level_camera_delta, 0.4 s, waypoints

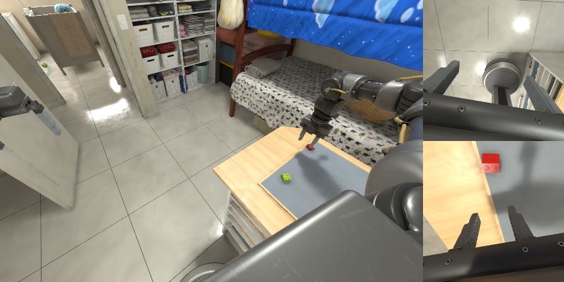R 452 554 535, -1 100 -1, 57 0 -82, 47. L -469 289 294, 0 100 0, 90 0 44, 110. Base. Head -26 46. Camera 649, 0 72 70, 100 0 0

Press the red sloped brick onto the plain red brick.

R575528542501525499500 L500500500 B500500500
